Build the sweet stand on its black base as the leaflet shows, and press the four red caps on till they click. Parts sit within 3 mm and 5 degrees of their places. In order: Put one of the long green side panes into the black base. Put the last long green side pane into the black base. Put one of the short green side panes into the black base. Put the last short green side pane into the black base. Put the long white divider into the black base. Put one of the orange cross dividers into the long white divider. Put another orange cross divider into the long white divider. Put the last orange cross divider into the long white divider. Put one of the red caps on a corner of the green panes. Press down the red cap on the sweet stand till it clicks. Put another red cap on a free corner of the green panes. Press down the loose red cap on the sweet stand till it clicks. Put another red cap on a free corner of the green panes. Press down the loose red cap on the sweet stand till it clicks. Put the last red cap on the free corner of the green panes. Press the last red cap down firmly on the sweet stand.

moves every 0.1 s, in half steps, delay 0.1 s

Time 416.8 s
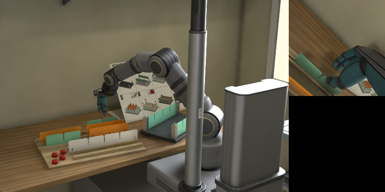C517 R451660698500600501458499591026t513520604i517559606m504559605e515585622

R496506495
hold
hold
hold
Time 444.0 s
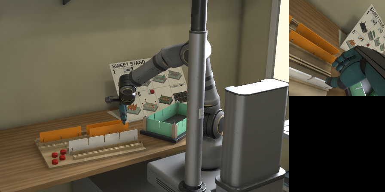C517 R474655660501600503486497599027t512519604i518559606m504558605e539571598

R416532451496458502500
R440536465498470501500
R466530482498482501500
hold
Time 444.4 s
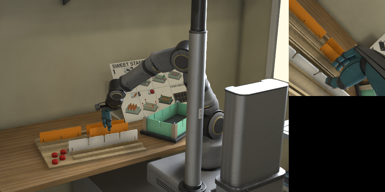C517 R460659652501600501462499593027t512519604i518559606m504558605e531574594

R496506500
hold
hold
R498524501499500503500t500503500i500496500m500498500
R496546500499498503500t500506500i500493500m500495500
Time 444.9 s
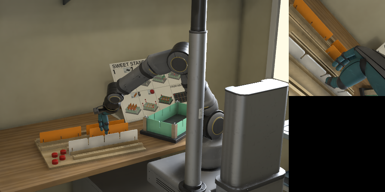C517 R457662651501600501459499591027t512519604i518559606m504558605e529575594

R496558500i500493499
R498554501t500505500i500493499m500495500
R501536502498500501500t500504500i500494500m500495500
Rt500504500m500495500
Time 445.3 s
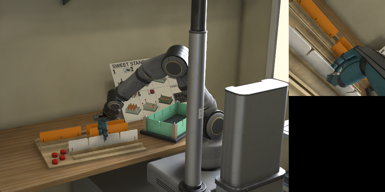C517 R457669651500600501458499591015t512525605i518551605m504553605e524577592

R502506504t500505500i500495500m500495500
Rt500505500i500494500m500495500
Rt500505500i500494500m500495500
Rt500505500m500495500
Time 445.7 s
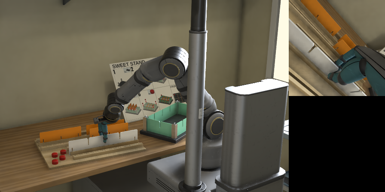C517 R457672651499600500458500591004t513530605i518546606m504547605e522578592

Rt500502499m500500499
Rt501506498i499495498m500500499
Rt501510496i499492497m500498498
Rt501511496i499491497
Rt501511496m500497499
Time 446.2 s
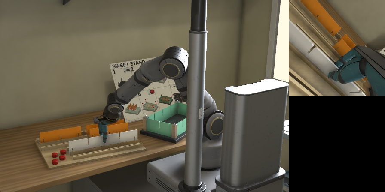C517 R457672651499600500458500591000t513532604i517544606m504545605e522578592

R501498502
R501492502
R501482502
R501464502
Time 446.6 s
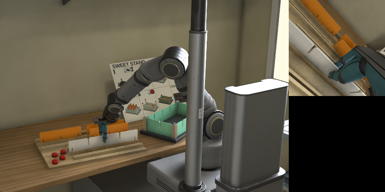C517 R457672651499600500458500591000t512532604i517543606m504544605e522578592

R503446501
R503424501
R503412501
R501410502
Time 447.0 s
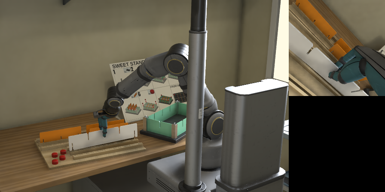C517 R457664651499600500458500591000t512532604i517543606m504544605e527575594

R501420502
R501446502
R502470504
hold
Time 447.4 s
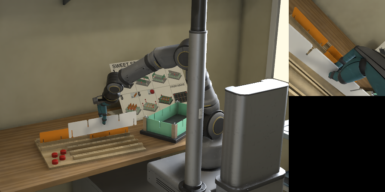C517 R457651651499600500458500591000t512532604i517543606m504544605e535572598

hold
hold
hold
R520492516500496500500
R540486533500494500500
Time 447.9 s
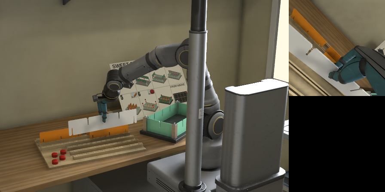C517 R457650651499600500458500591000t512532604i517543606m504544605e536572598

R567484556500490500500
R587488572503486501500
R600494582503484501500
R606496586503482501500e631514599
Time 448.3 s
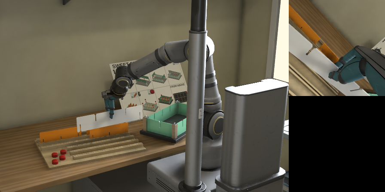C517 R465648658499600500454499589000t512532604i517543606m504544605e546569607

R608498587501482502500e627526581
R608498587501482502500e624536563
R608500587503482501500e617544546
R606500588503482501500e611552538
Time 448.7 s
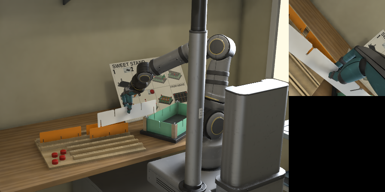C517 R483647671498600501445498584000t512532604i517543606m504544605e568572621

R606500588503482501500e607560533
R606500588502482499500e601566529
R608500587502482499500e596574527
R606502588501482502500e588580524
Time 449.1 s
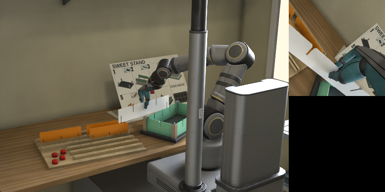C517 R500647685497600502437496577000t512532604i517543606m504544605e586582627

R608504587501482502500e579584523
R606506588501482502500e568586521
R606512588503482501500t503511496i500493497m500497498e557586522
R600518584503484501500e546582522
